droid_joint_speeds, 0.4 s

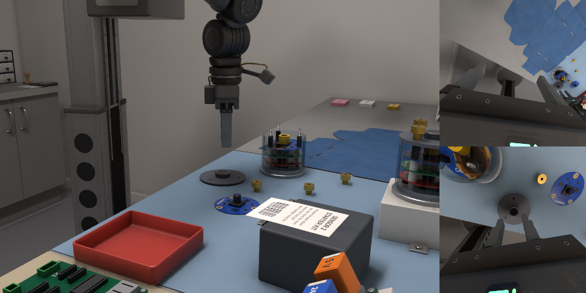R joints 80 63 -113 118 -62 -19 -50, 371 -404 908, 1 0 -100, 20 -98 0, 38. L joints 121 -4 -128 57 -75 47 146, 626 90 1248, 0 0 -100, 0 -100 0, 110. Torso joints 862. Base. Camera 515 -1281 1130, -17 95 -26, 98 18 1

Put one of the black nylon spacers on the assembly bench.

[0.28, -0.33, 0.16, -0.20, -0.31, 0.37, -0.52, 0.66, 0.00, 0.00, 0.00, -0.01, 0.00, 0.00, 0.00, 0.00, 0.000, 0.000, 0.000, 0.000]
